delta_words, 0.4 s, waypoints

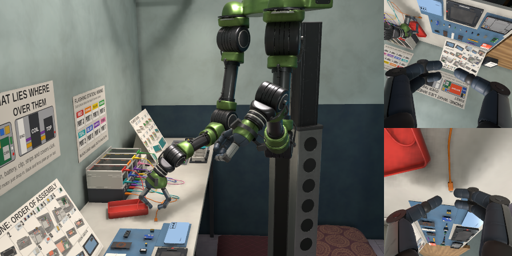R -171 685 1488, -8 97 -21, 99 10 7, 20, tips 0 -19 130, 12 18 131, -12 18 131. L 63 340 1093, -68 68 28, -13 26 -96, 20, tips 0 19 129, 12 -18 130, -12 -18 131. Base. Camera 735, -1 23 97, 100 3 0

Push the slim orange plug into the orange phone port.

R right 1 down 10 near 2 tipaway 0 open 1t500500500i500500500m500500500 L right 0 tipaway 0 close 1t500500501i500499500m500500500 B500500500
